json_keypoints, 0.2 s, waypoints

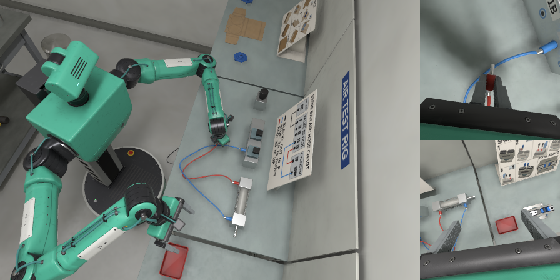R 641 -228 1322, 53 7 -85, 13 -99 0, 110. L 551 302 926, 8 20 -98, 91 -41 -1, 14. Base. Camera 720 -339 2177, -16 44 -89, 88 46 7
{"right": {"points": [577.4, -235.7, 1424.0, 632.2, -163.2, 1322.2, 648.9, -292.1, 1322.5]}, "left": {"points": [541.3, 278.0, 1042.8, 566.6, 294.8, 925.5, 535.8, 308.6, 925.7]}, "base": [0.0, 0.0, 0.000]}

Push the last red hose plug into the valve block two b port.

{"right": {"points": [577.2, -235.4, 1424.2, 632.1, -162.9, 1322.3, 648.8, -291.9, 1322.6]}, "left": {"points": [552.1, 270.1, 1043.0, 576.3, 288.5, 926.4, 559.3, 299.7, 926.4]}, "base": [-0.1, 0.0, 0.000]}
